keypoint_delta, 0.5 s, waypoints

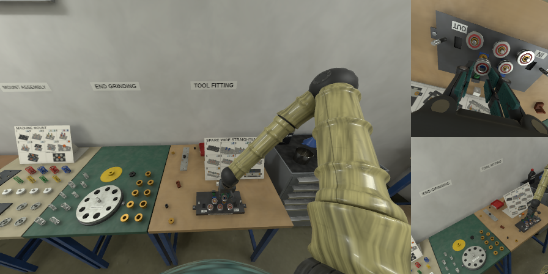R 110 739 459, -1 98 22, -100 -1 -4, 32. Base. Head -17 36. Camera 1698, 0 58 81, 100 0 0

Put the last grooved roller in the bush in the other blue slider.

R499507500492501497510502498 B500500500 E501500
